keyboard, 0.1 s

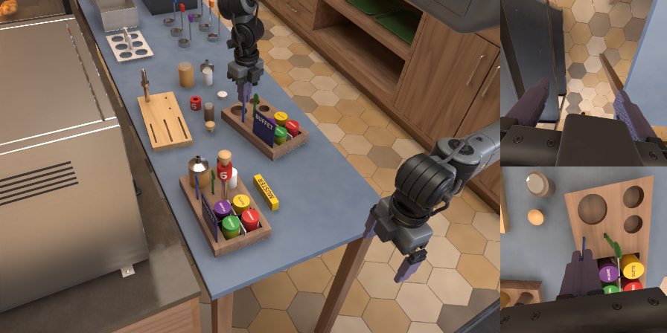R 19 724 1002, -1 100 0, 76 1 64, 3. L 299 672 440, 0 100 0, -38 0 92, 94. Base. Camera 851, 4 71 70, 100 -5 0

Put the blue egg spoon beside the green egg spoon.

R> f6 x3
